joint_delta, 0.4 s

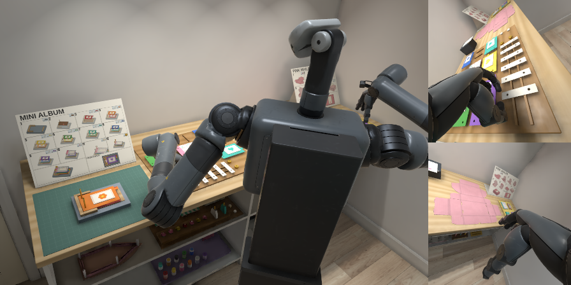R joints 27 79 -12 130 65 -82 50, 538 -282 338, 0 0 -100, 100 0 0, 96, tips 17 -13 122, 29 106 123, 6 107 125, -18 107 121. L joints -45 27 27 130 65 -65 -41, 275 444 39, -1 1 -100, -92 39 1, 12, tips 17 -26 107, 26 -66 109, 6 -44 75, -13 -41 67. Torso joints 719. Base. Camera -700 115 847, 84 15 -52, 21 -97 7

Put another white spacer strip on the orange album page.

R498501502501501500500500 L519536492484551477434501t500500500i500500499m500500501r500500500 B500500500
